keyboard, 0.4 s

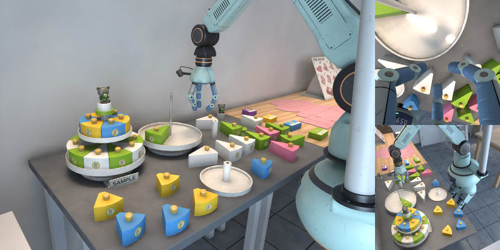R 65 293 1019, 1 100 -1, 76 0 64, 40, tips 0 -28 147, 24 14 147, -24 14 147. Base. Camera 455, 2 34 94, 100 -5 0

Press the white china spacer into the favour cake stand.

> x1 B 9 -49 -1.8
